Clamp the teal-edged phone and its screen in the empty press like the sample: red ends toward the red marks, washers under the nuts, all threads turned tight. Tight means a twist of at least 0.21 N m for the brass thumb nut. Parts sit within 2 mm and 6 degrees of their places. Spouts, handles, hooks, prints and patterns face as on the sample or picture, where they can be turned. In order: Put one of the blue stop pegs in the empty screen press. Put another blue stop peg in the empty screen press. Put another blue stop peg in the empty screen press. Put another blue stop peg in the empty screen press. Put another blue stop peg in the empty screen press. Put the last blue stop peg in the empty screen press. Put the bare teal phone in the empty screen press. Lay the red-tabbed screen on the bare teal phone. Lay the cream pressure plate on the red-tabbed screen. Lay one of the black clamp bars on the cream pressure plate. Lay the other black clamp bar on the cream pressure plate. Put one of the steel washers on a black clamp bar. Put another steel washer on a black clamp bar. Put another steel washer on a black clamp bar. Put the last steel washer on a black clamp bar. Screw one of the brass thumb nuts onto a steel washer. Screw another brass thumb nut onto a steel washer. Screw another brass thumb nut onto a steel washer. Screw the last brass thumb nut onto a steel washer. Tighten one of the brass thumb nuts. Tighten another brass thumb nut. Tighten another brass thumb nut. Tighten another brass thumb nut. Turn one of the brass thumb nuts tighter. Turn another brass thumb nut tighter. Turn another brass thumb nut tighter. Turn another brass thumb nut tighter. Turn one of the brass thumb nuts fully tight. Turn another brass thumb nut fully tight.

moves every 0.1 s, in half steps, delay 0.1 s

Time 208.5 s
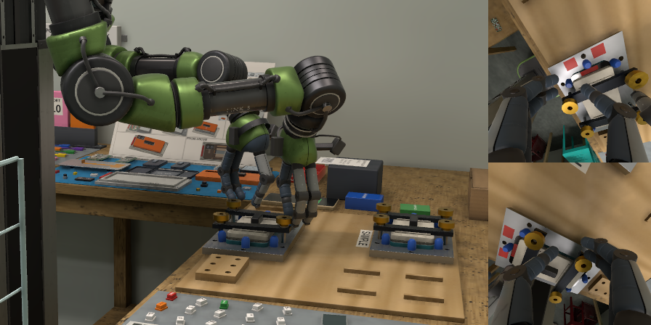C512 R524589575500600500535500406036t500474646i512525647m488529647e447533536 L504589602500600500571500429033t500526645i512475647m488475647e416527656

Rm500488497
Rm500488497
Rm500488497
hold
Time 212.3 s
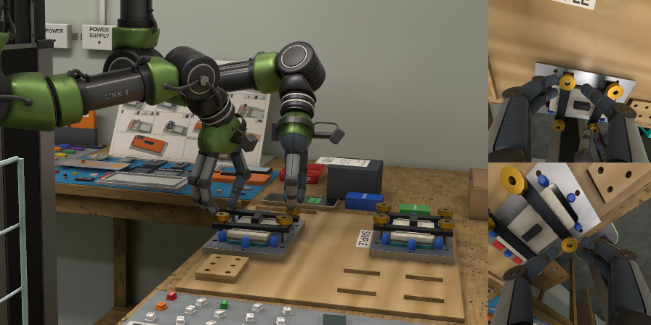C512 R493585574500600500428500430033t500474646i512525647m488524646e405534519 L524585587500600500486500401033t500526645i512475647m488475647e447537638

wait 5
R498508502 L498508500
R498518502 L498516502
R498524502 L498522502
R500524500t500505500i500496500m500496500 L501522504t500496500i500504500m500505500
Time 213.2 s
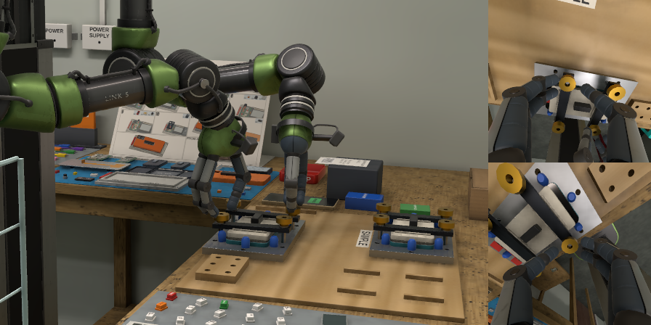C512 R493587575500600500428500430033t500474646i512525647m488524646e405534519 L524587587500600500486500401033t500526645i512475647m488475647e447537638

R500518500i500489500m500490500 L500516502t500490500i500510500m500506500
Rt500505500m500495500 Lt500493500
Rt500505500i500495500m500495500 Lt500495500i500505500m500506500
Rt500505500i500499500m500496500 Lt500501500i500500499m500506500
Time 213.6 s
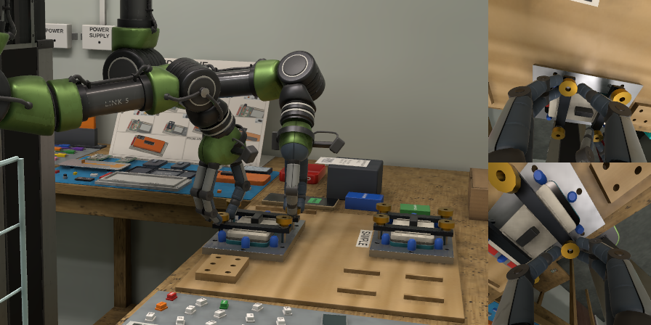C512 R493590575500600500428500430022t500479646i512518647m488518647e405534519 L525590588500600500486500401021t500519646i512482647m488480647e447537638

Rt500509497i500492497m500494498 Lt500491496i500508497m500507497
Rt500516492i500485494m500488495 Lt500482492i500515494m500513494
Rt500516493m500488495 Lt500480492i500515495
R498498500500496500500i500484495m500488496 L498498500500496500500t500483493
R498498500500472500500t500516494i500484495m500488496 L498498500500472500500m500511496
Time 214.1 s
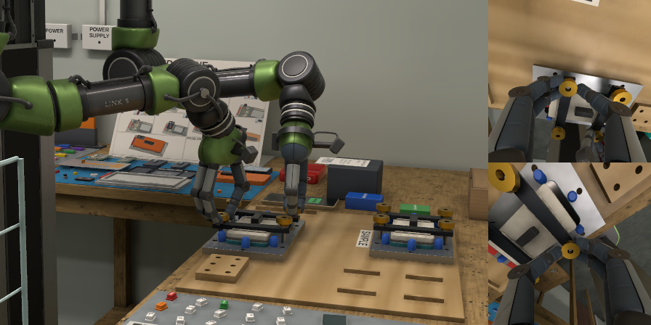C512 R493590575500600500428500430018t500482645i512517646m488516646e405535519 L525590588500600500486500401018t500518645i512483646m488483646e447537638

R498498500500444500500 L498498500500446500500
R498498500500424500500i500484494 L498498500500426498500m500512496
R498498502500416500500 L498498500500416498500t500483493m500513495
R498498502500412500500t500519492i500482493m500487495 L498498502500414498500t500480491i500516494m500515494
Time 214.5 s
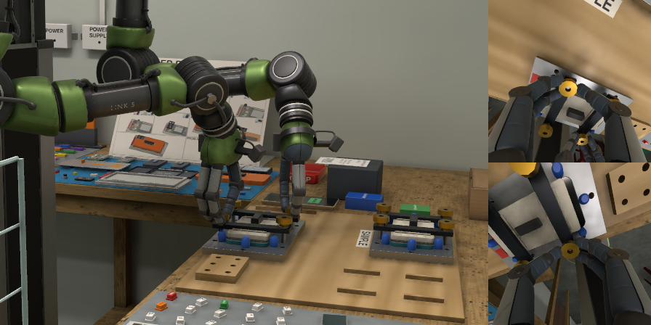C512 R493590575500600500453499412018t500481645i512517647m488515646e407535521 L525590588500600500517500401018t500518645i512483646m488482646e444536639

R498498502502416500500t500521491i500480492m500485494 L498498500498418498500t500478490i500518493m500517493
R498498502502440500500t500523489i500479491m500483493 L498498500498442498500t500477489
R498498502502468500500t500521491i500480492m500485494
R498498502500488500500t500523490i500478491m500483493 Lm500518493
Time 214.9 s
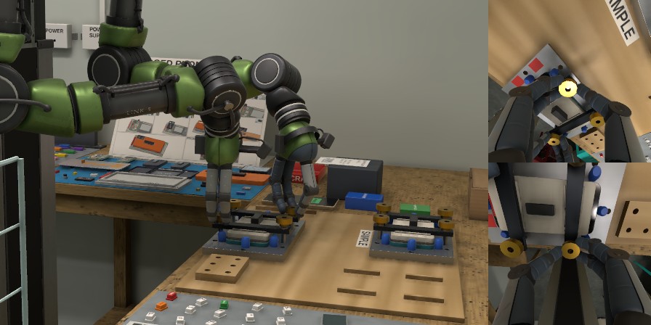C512 R493590575500600500494500400017t500482645i512517647m488515646e411536524 L525590588500600500555500417017t500517644i512483646m488482646e439536643

Rt500522490 L498498500500496500500
hold
hold
hold
R498498502500504500500t500512496i500488496m500491497 L498498500500504500500t500488496i500510497m500509497
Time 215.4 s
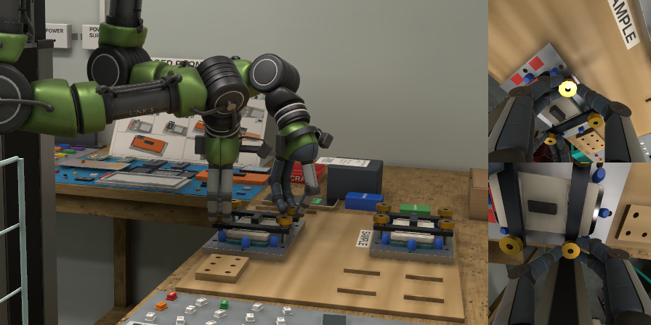C512 R493590575500600500497500400017t500482644i512517647m488515646e412536525 L525590588500600500558500418017t500517644i512483646m488482646e439536643

R498498500500514500500t500499500i500499500m500499500 L498498500500514500500t500499500i500501500m500501500
R500498500500548500500t500498500i500501500m500501500 L496498501500546500500t500502500i500499500m500499500
R500498500500586500500t500497500i500502500m500502500 L496498501500582500500t500503500i500498500m500497500
R500500500500612500500t500498500i500503500m500503500 L496500501500608500500
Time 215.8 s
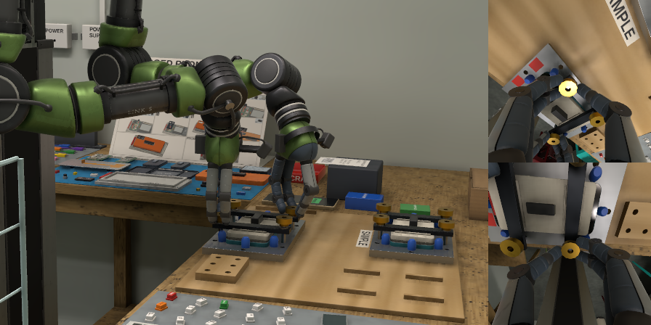C512 R493590575499600499488499401021t500480645i512518647m488517647e411536524 L525590588500600500550500414021t500519645i512482647m488481646e439536642

R500498500502616498500t500503500i500496499m500497500 L498498498498612500500t500501500i500501500m500504500
R500498502501584496500t500510497i500490497m500491497 L500498498498582500500i500501500m500504500
Rt500517494i500484495m500486495 L500498498498546500500t500501501
Rt500521491i500482493m500483493 Lt500497499i500503499m500502499
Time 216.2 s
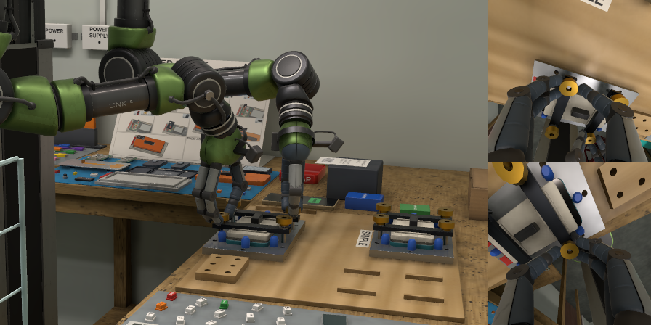C512 R493590574499600499437499422022t500479645i512518647m488517647e406535520 L524590588500600501499501400023t500521645i512481647m488481646e446537638

Lt500488496i500510497m500509497
Rt500520491i500482492m500483493 Lt500479491i500517494m500516494
Lt500479490i500519492m500518492
Ri500482493 Lt500481492i500517493m500517493
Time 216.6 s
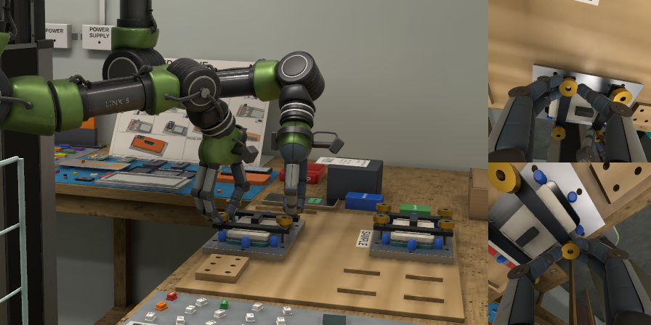C512 R493590575500600500428500430017t500482644i512516646m488515646e406535519 L524590588500600500486500401019t500519644i512482646m488483646e447537638

R498496500500496500500 L500498500500494498500t500487495i500513495m500513495
R498498500500472500500 L500496500500472498500t500485494i500514495m500515495
R498498500500446500500 L500496500500446500500t500482493i500516494m500516494
R496498501500424500500 L500496500500426500500t500480491i500518493m500518493
